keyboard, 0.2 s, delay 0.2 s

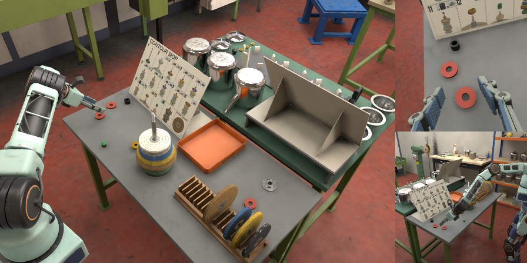R -418 977 1103, 47 76 44, 69 0 -73, 66. Base. Camera 1046, 3 71 70, 100 -4 0

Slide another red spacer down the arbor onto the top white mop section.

> f15
